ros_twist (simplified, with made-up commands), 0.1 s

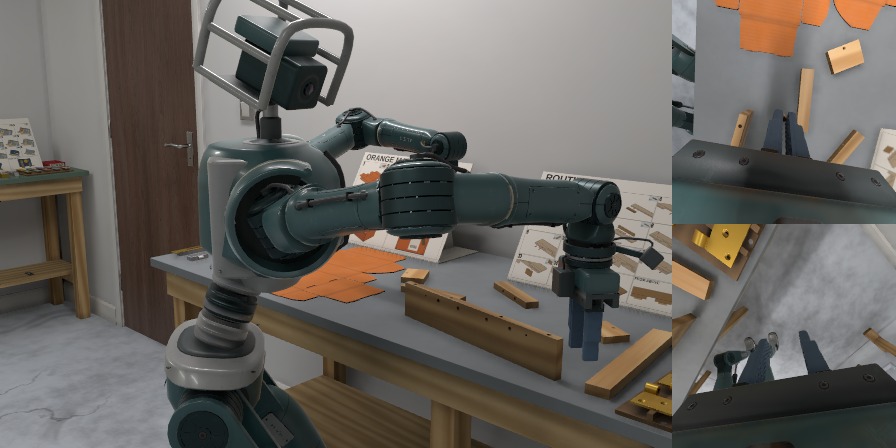R 470 -352 147, 0 -1 -100, -2 -100 1, 41. L 363 284 173, -18 26 -95, 82 57 0, 6. Base. Camera 47 -1323 542, 7 98 -21, 100 -7 -1

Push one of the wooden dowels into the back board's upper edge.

right_twist: {linear: {x: 0.000, y: 0.000, z: 0.000}, angular: {x: 0.00, y: 0.00, z: 0.00}}
right_gripper: {position: 0.041}
left_twist: {linear: {x: -0.077, y: -0.204, z: -0.044}, angular: {x: -0.01, y: 0.09, z: 0.36}}
left_gripper: {position: 0.000}
cmd_vel: {linear: {x: 0.000, y: 0.000}, angular: {z: 0.00}}
